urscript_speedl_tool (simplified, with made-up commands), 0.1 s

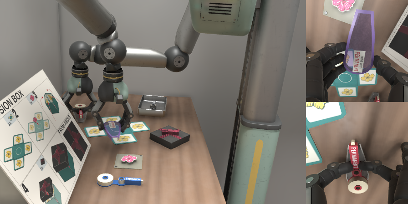R -249 474 1115, -3 100 2, -97 -3 -23, 8, tips 0 -16 129, 23 82 144, 0 10 130, -23 82 144. L -101 424 915, 1 100 0, -97 1 -25, 48, tips 0 36 145, 23 -26 146, 0 -29 146, -23 -25 146. Base. Camera 504, 2 35 94, 100 -6 0

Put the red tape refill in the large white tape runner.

right: speedl(in_tool([-0.001, -0.006, 0.019, 0.00, 0.00, 0.00]), a=5)
right: rq_move(255)
right: set_thumb([0.000, 0.000, 0.000])
right: set_index([0.000, 0.000, 0.000])
right: set_middle([0.000, 0.000, 0.000])
right: set_ring([0.000, 0.000, 0.000])
left: speedl(in_tool([0.000, 0.000, 0.000, 0.00, 0.00, 0.00]), a=5)
left: rq_move(188)
left: set_thumb([0.000, 0.000, 0.000])
left: set_index([0.000, 0.000, 0.000])
left: set_middle([0.000, 0.000, 0.000])
left: set_ring([0.000, 0.000, 0.000])
set_base([0.000, 0.000, 0.00])
